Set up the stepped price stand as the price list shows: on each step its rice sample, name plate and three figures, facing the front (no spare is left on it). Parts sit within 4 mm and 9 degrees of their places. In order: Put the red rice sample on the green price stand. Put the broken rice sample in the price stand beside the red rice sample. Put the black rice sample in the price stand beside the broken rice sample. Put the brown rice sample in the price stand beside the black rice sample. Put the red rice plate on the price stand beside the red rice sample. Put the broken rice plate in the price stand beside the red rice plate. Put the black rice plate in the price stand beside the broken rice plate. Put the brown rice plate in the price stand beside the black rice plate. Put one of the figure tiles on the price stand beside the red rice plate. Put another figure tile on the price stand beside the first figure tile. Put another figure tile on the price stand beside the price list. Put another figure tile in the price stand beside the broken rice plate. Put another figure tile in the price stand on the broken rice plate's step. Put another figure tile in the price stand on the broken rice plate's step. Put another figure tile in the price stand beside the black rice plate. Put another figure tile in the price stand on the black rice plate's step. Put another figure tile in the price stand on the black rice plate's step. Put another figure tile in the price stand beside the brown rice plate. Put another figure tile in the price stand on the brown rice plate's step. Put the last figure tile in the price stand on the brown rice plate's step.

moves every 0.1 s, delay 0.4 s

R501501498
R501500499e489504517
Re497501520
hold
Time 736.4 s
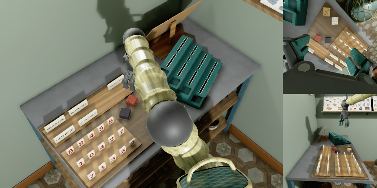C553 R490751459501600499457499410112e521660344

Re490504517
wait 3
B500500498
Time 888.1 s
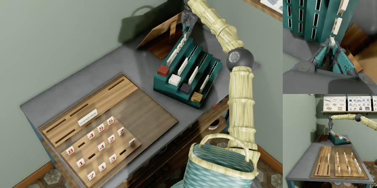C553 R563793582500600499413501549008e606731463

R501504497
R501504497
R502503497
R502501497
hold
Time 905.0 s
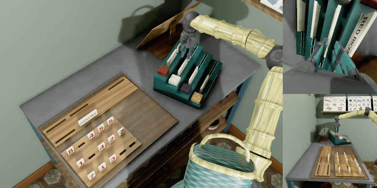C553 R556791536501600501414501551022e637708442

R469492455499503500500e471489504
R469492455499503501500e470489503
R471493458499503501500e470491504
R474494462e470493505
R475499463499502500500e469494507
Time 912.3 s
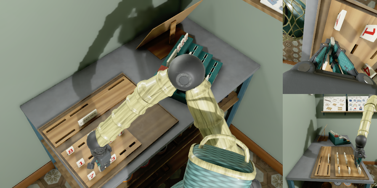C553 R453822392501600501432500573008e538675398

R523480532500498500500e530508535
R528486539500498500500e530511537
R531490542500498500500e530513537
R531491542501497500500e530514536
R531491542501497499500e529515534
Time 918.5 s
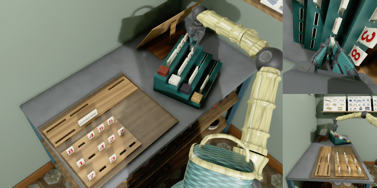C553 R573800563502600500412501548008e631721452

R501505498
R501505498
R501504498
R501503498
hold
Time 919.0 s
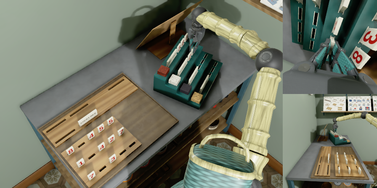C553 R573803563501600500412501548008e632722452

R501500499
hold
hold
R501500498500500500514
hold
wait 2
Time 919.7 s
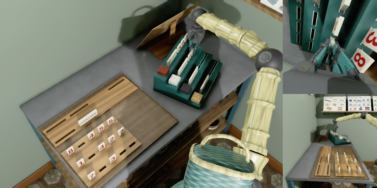C553 R573805563501600500412501548008e631723453

hold
hold
hold
R501492499
R501484498
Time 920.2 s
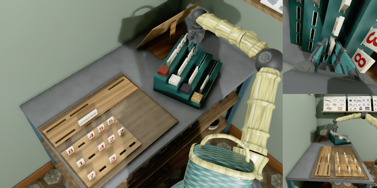C553 R573805563501600500412501548022e631723453

R498475495
R494470491
R485470484501501499500e476497506
R476474475500502499500
R469478468500503500500
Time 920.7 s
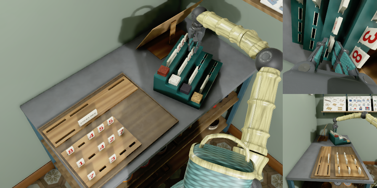C553 R572799562501600500412501548022e631720452

R464481464500503500500
R462485461500503500500e472491503
R460489461500504500500e471494505
R461493461499504501500e469493506
R461495461499503501500e466493506
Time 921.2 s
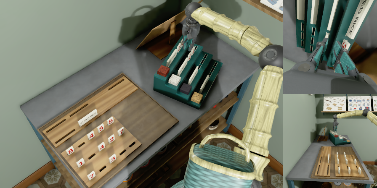C553 R558786549502600501414501551022e630710445

R460495461500503501500e465493506
R461496462500504500500e464495507
R466496467499503500500
R473497472499502501500
R476501475499502501500
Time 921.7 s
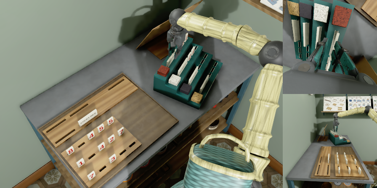C553 R536782529501600501418501557022e625701440

R476506475500502500500e467504511
R470510470500503500500e464504512
R465513465500503501500e460503511
R462515463500503501500e456502510
R462517462500503500500e454504510
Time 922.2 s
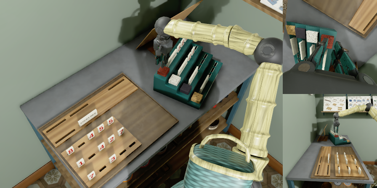C553 R520782513502600501420501561022e617694437

R463518463500503500500e453505510
R464518464500503501500e453506510
R464517465500503501500e453507510
R465517466499503501500e453509509
R468517468499503501500e455510509
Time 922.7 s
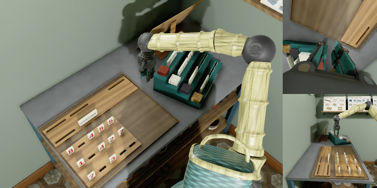C553 R500791494502600501424501565022e603690436

R470516470500503501500e456511509
R472514471e458512508
R473514473500502501500e459514508
R475513476e461514508
R478511478500502501500e463515508
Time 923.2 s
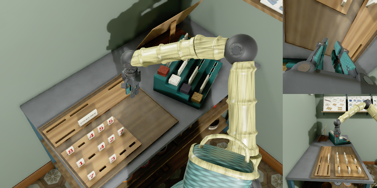C553 R482800477501600500428501570022e586687434

R480510479500502500500e466515508
R481509480500502500500e467516508
R483509482e470516508
R485508484500501501500e472517509
R487507487500501501500e475517510
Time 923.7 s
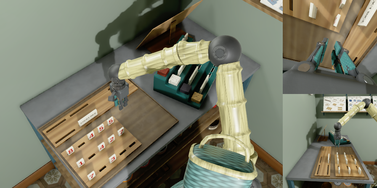C553 R468807465501600500431500572022e572687431

R489506488e476517510
R491505490e479517510
R494505492e481517511
R497505495e483518512
R499505498e486518513
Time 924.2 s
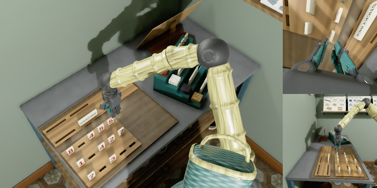C553 R460812457501600500432500573022e563687429

R500503499e488517514
Re489516513
hold
hold
hold
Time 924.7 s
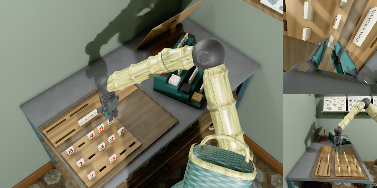C553 R458814455500600500432500573022e560688429

hold
R500500499
hold
R500501499
hold
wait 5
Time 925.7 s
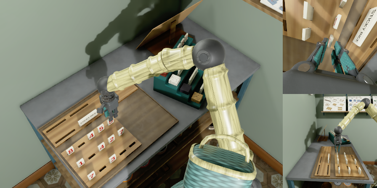C553 R458814455500600500432500573022e560688429

R500505499
R500511499
R501519499500501499500
R501522499e481526518
R500519499
R501514499
R501507498
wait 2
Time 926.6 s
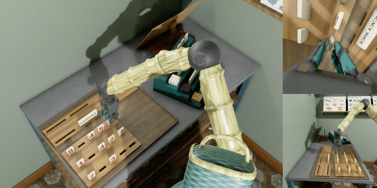C553 R458822455501600500433501574022e556691431

R500500499500500500478
hold
hold
hold
hold
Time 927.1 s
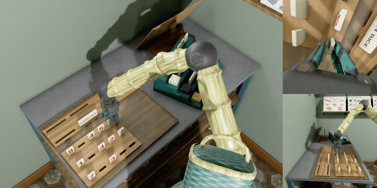C553 R458825455501600500433501574022e555692431

hold
hold
hold
hold
hold
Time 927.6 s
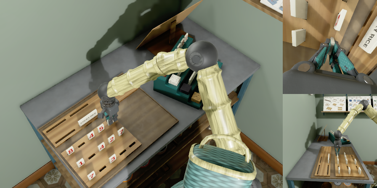C553 R458825455501600500433501574008e555692431

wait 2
R500493499
R501486500
R504481502
R509479506e507510513
R516479515500499500500e515511517
R525481524500498500500e520512519
R531481530500497500500e524513521
R535480533500497500500e526514520
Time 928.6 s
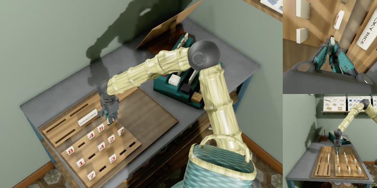C553 R459819456501600500433501574008e559689430

R536479533500497500500e526514519
R536478533e524515518
R536478535501498499500e521515517
R535479535501497499500e519516517
R535478534501497500500e517517516
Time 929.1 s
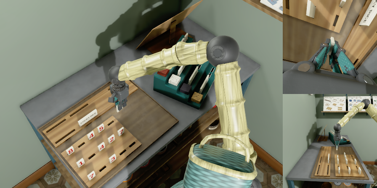C553 R474808471500600500429500571008e580688434

R536478534500497500500e515517515
R537478534500497499500e512517515
R536479534501497499500e510517516
R535480534501497499500e507518516
R535481533500497500500e504518515
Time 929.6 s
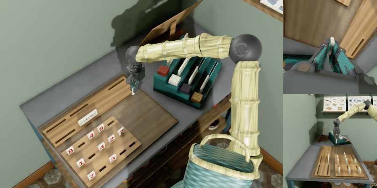C553 R493796490500600500426500567008e600690436

R532484530500498500500e499517515
R527488525501498499500e494516516
R520492519e490516516
R517495516501499500500
R522496520500498500500
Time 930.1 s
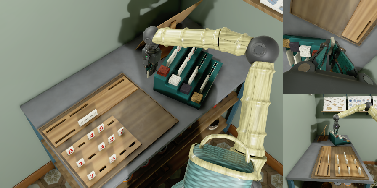C553 R513785509500600500422500563008e614694438

R529495526500498500500
R534497532500498500500e492522520
R537498535501497500500e492525522
R539499537501497499500e490525523
R540500537501497499500e487525523
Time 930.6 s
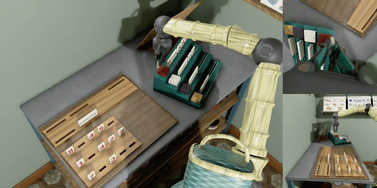C553 R523781519500600500420500561008e619697439

R539501537501497500500e485526523
R540503537501497500500e482527524
R540505537501497499500e479528525
R539508536501497499500e477530527
R537511534501497499500e475531527
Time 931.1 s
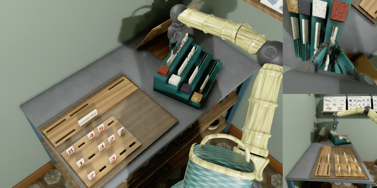C553 R543780539500600500417500556008e626704443

R535512532501497500500e472531527
R532512529e470532527
R528512525501498499500e469533526
R522516519
R516519513
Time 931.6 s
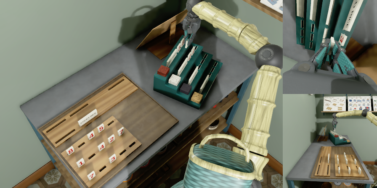C553 R566784561499600500414500551008e628717451

R509519506
R504517501
R502513499
R501508498
R501503498
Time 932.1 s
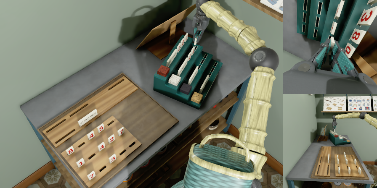C553 R578793573500600500413500548008e626725456

hold
hold
hold
hold
hold
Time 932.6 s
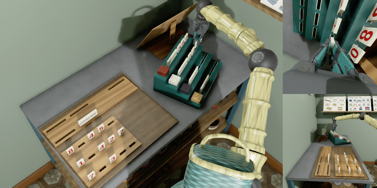C553 R579799574500600500413500549008e626726456

R501499497
R501498497
hold
hold
hold
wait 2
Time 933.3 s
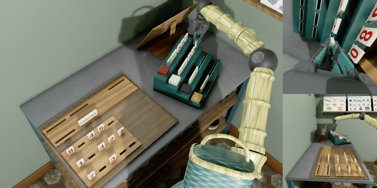C553 R579798574500600500413500549008e626726456

hold
R501501497500500499500
R500504497500500498500
R500505497
R501504498
R502503498
R501503498
R500503498
R501503498
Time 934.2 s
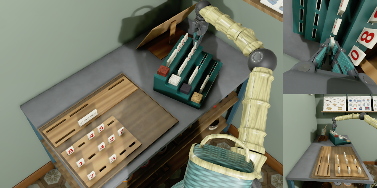C553 R578800573502600500412501548008e626726456

R501504498
R502504498
R501504498
R501503497
hold
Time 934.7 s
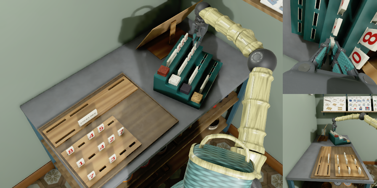C553 R578803573501600500413501548008e626727457

R501500498
hold
R501500498
R501500498501500500514
hold
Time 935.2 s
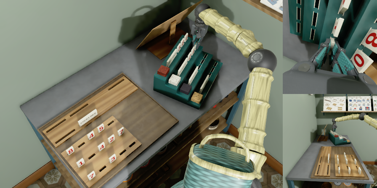C553 R578805573501600500413501548008e626727457

hold
hold
hold
hold
R501492498
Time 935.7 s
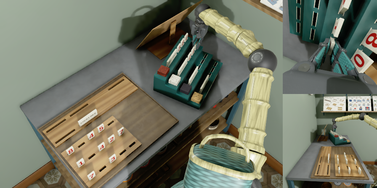C553 R578805573501600500412501548022e626727457

R501485498
R499476495e475510512
R496471491
R489475482500501500500
R481481473500502500500
R474483465500502500500
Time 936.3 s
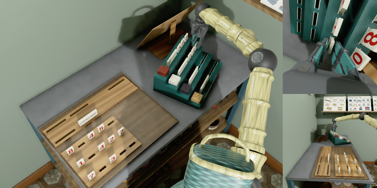C553 R578801573501600501412501548022e626726456

R470484459499503500500e483490500
R468485456499503500500e483491500
R468487456499503500500e482490500
R468489456499504500500e479490501
R467490455499504500500e477490501
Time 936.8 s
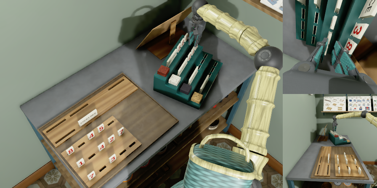C553 R568790560501600501414500550022e630715449

R466491455499503500500e476491501
R466491456500503501500e474490502
R469493460499503501500e473492504
R472494463499503500500e472495506
R472497463499502500500e471495506
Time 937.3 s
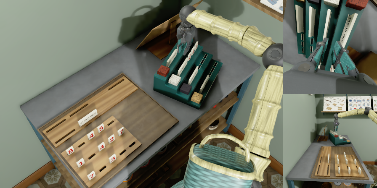C553 R550784537502600501417501556022e632704441

R472501463499502501500e471496507
R475503466499503501500e471498508
R479504471e471500509
R483505476500502500500e472502511
R484506478
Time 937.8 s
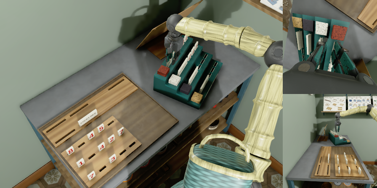C553 R534781517501600500420501559022e628696435

R480508473500502501500
R475511466499502501500e466500510
R471514461499502500500e463500511
R469517459500503500500e460500511
R468519458500503500500e457500510
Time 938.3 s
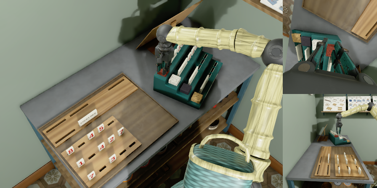C553 R523784503501600501422501563022e623691433

R469518458500503501500e456501509
R470517460500503501500e457502509
R471516462500503501500e457503509
R473515464499502501500e457505509
R474515466499502501500e458506509
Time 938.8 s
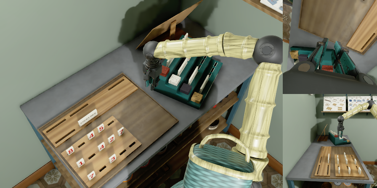C553 R506793482501600500425501566022e609686431

R476514468500502501500e459507509
R478513470500502500500e460508509
R480512472500502500500e463509509
R481511474500502501500
R483510477499502501500
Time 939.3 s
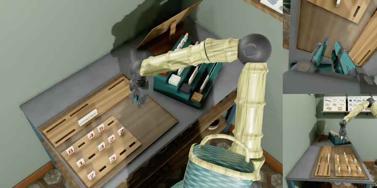C553 R491802463501600500428500570022e593682428

R484509478
R485508481500501500500
R487507482e473513510
R489506484500501501500
R492506487
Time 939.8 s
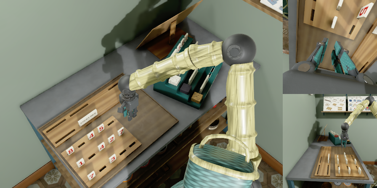C553 R480808449501600500431501573022e580680425

R493506490
R494505491
R496505494
R499504497
R501503499
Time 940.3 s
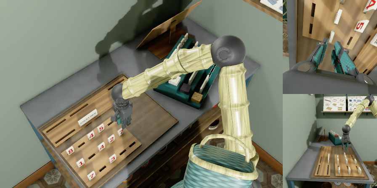C553 R474812441500600500432500573022e572679423

hold
hold
hold
hold
hold
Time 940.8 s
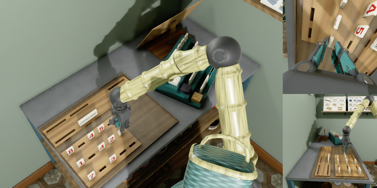C553 R473814439500600500432500573022e570680423

R500501499
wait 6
R500505499
R499512499e483519517
R499519499501501499500e479521519
R500523499e478522519
